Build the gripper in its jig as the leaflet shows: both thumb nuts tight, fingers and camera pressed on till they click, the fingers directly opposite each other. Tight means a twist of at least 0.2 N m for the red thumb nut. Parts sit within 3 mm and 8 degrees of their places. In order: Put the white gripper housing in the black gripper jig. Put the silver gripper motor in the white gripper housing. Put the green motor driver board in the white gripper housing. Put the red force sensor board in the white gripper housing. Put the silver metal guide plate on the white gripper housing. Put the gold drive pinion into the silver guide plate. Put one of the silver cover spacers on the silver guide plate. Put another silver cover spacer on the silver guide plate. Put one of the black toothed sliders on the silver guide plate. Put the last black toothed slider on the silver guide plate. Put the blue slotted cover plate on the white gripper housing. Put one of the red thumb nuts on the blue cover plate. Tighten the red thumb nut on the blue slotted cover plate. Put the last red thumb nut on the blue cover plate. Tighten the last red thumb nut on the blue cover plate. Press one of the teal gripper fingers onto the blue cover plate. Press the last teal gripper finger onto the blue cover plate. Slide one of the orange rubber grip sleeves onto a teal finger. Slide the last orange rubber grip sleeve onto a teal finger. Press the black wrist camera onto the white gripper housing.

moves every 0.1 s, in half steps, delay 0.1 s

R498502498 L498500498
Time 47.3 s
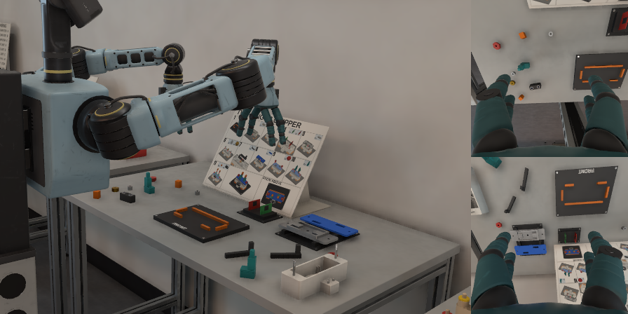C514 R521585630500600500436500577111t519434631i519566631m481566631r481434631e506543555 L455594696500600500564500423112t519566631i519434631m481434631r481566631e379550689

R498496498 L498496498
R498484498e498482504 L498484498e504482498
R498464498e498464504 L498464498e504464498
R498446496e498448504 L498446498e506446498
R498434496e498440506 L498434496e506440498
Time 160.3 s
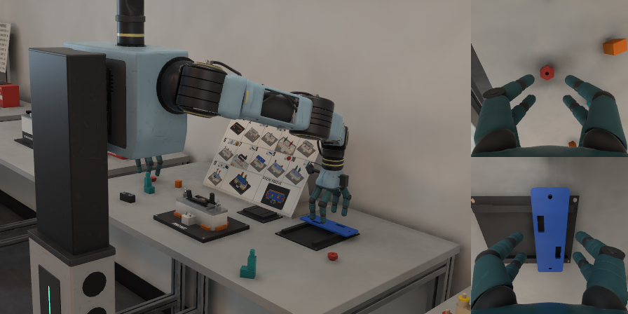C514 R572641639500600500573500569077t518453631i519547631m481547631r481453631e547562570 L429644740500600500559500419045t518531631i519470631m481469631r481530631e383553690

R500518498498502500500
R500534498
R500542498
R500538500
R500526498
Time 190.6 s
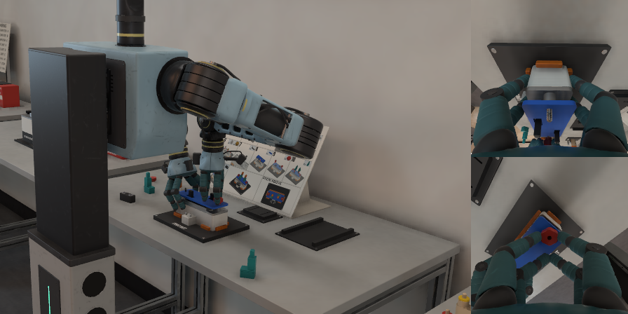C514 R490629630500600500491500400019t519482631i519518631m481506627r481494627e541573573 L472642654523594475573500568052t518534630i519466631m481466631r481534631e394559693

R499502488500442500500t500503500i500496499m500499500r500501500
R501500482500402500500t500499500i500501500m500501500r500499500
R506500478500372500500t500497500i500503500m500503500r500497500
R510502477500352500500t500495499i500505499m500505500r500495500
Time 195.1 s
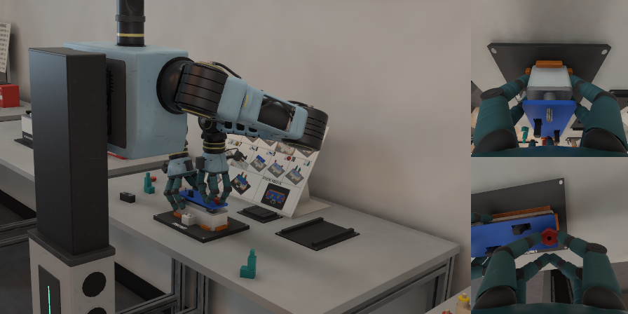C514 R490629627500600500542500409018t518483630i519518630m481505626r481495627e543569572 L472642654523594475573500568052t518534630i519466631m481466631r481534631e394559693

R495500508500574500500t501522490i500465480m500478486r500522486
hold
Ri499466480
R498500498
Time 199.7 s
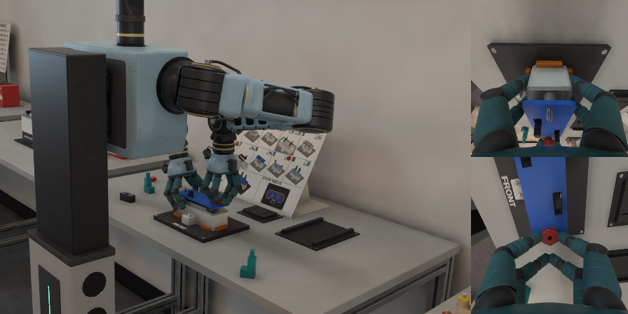C514 R496630625500600500591500542018t519483629i519518630m481504626r481495627e547560570 L472642654523594475573500568052t518534630i519466631m481466631r481534631e394559693

R476502498500652500500i500464479
R476500502500652500500t500523490r500523485
R477500506500652500500m500477485
R479502510500652500500
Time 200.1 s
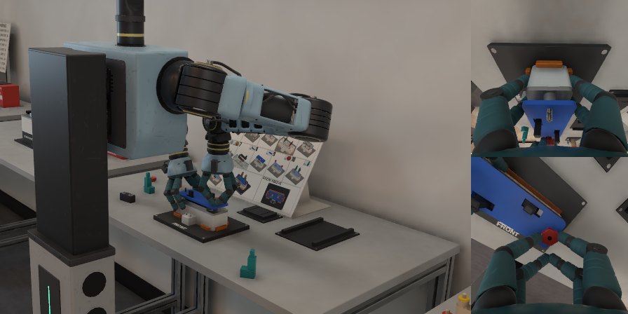C514 R493630625500600500593500463018t518483630i519518630m481504626r481494627e545565571 L472642654523594475573500568052t518534630i519466631m481466631r481534631e394559693

R483502513500648498500t500522490i500465480m500478485
R487502513500634498500i500466481m500478486r500522486
R491502511500612498500
R495500508502574500500t500521491i500467482m500479487r500521487
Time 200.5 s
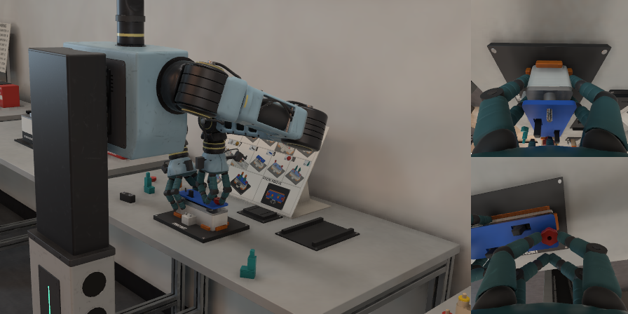C514 R490630627500600499548499412018t518483630i519518630m481504627r481494627e543569572 L472642654523594475573500568052t518534630i519466631m481466631r481534631e394559693

R496500502502540500500
R498500500
Rm500480487
R498502498500502500500
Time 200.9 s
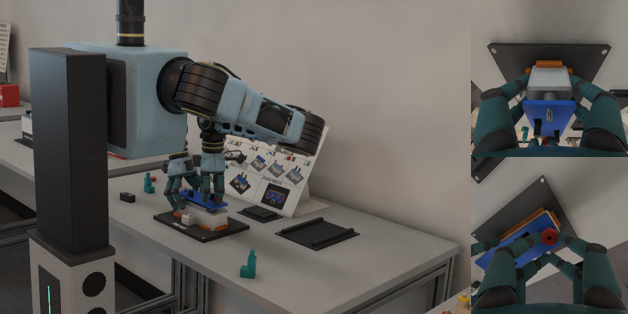C514 R490630628500600500518500402018t518483630i519518630m481504627r481494627e542571573 L472642654523594475573500568052t518534630i519466631m481466631r481534631e394559693

Ri500468483r500520488
hold
R500500496500496500500t500516494i500475488m500485491r500515491
R501500492500474500500t500505498i500491497m500495497r500505497
R503500488500446500500t500499500i500501500m500501500r500499500
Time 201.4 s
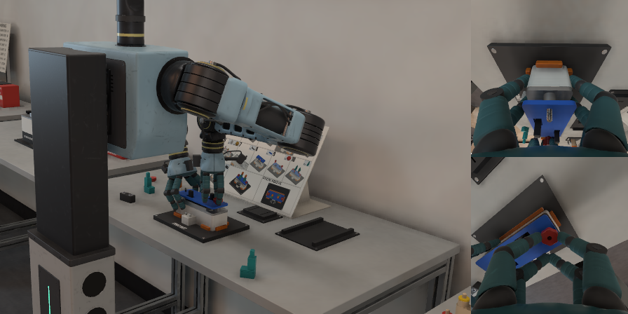C514 R490630629500600500517500401019t518483630i519518630m481504627r481494627e541571573 L472642654523594475573500568052t518534630i519466631m481466631r481534631e394559693

R505502484500408500500t500497500i500503500m500503500r500497500
R509502481500376500500t500496500i500505500m500505500r500496500
R516502479500356500500t500493500i500507500m500514502r500488502
R519500481500348500500t500493500m500515503r500487503
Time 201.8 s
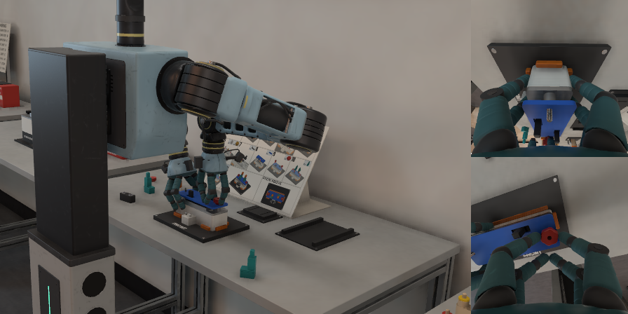C514 R491630626500600500562500421027t518478630i519522630m481508627r481490627e544567572 L472642654523594475573500568052t518534630i519466631m481466631r481534631e394559693

R521500486500344500500t500498501i500502501m500513503r500488503
R523502490500342500500m500508502r500492502
R524502496500342500500m500505501r500495501 L500500498
R524502502500342500500m500503501
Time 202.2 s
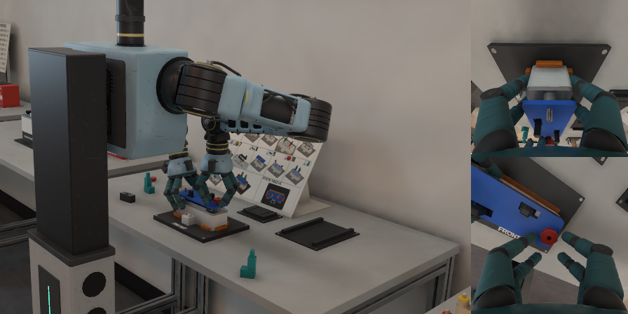C514 R494630625500600500600500493034t518475631i519525631m481522630r481478630e546561571 L472642654523594475573500568052t518534630i519466631m481466631r481534631e394559693

R524500506500342502500
R521500512500342502500
R519500515500342500500
R513502517500342500500
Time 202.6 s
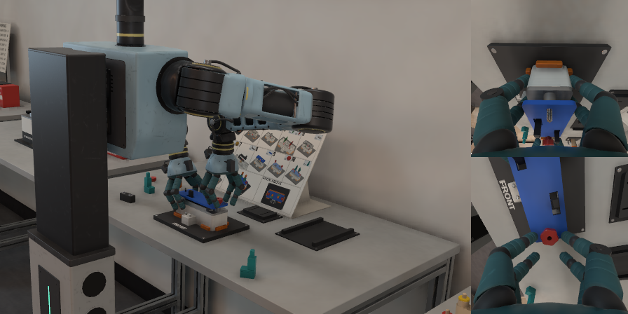C514 R497630626500600500571500570033t518475631i519525631m481525631r481476631e547557571 L472642654523594475573500568052t518534630i519466631m481466631r481534631e394559693

R510502521500342500500
R504502520500346500500
R500500520500360500500
R497500516500384500500
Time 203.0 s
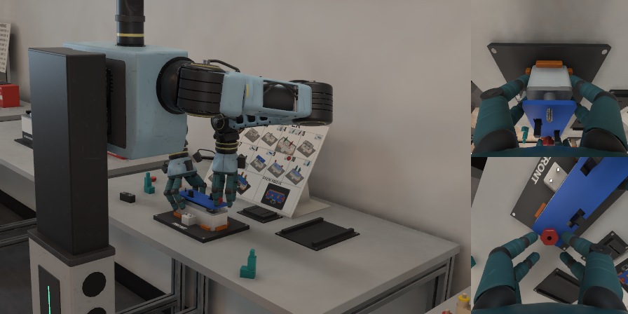C514 R499630629500600500506500600033t518475631i519525631m481525631r481476631e547554573 L472642654523594475573500568052t518534630i519466631m481466631r481534631e394559693

R497500510500422500500
hold
hold
hold
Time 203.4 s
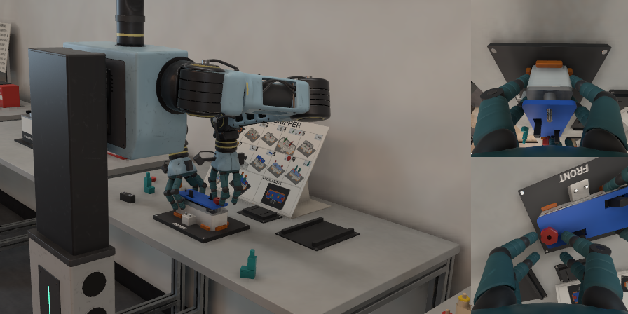C514 R499630631500600500456500590033t518475631i519525631m481525631r481476631e546553575 L472642654523594475573500568052t518534630i519466631m481466631r481534631e394559693

hold
hold
R500502498502502500500t500505500i500494500m500494500r500505501
R500502496502506500500m500490500r500510501
R500502496502510500500t500505500i500494500m500495500r500506500
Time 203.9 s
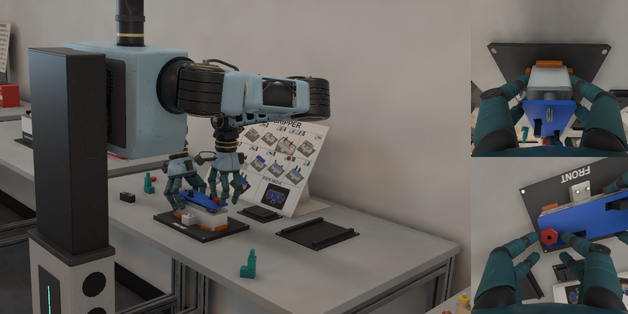C514 R499630631500600500455500589026t518479631i519521631m481521631r481479631e546553575 L472642654523594475573500568052t518534630i519466631m481466631r481534631e394559693

R500502494500520500500t500505500i500494500m500495500r500506500
R501502492500538500500t500501500i500498500m500499500r500502500
R501502488500562500500t500511496i500482493m500483493r500517493
R501502482500592500500t500521490i500468483m500470484r500530483 Lt501481497i499532490m499532490r499471492
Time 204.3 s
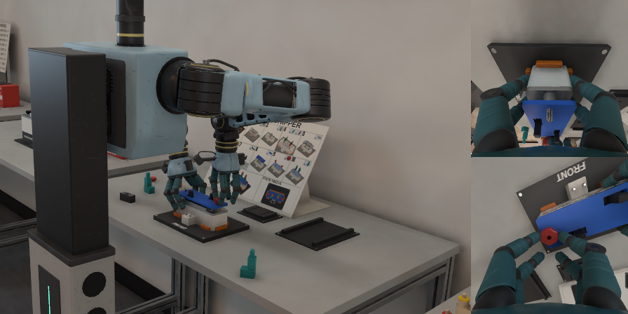C514 R499630631500600500471500596021t518481631i519519632m481515630r481486631e546553575 L472642654523594475573500568052t518534630i519466631m481466631r481534631e394559693

R500502478500620500500t500525488i500464478m500467480r500533479
R496500476500638500500t501522490i500467481m500479487r500521487
R492500475500648500500i500467482m500480488r500520488
R488500477500652500500t501520491i500468483m500481489r500519489
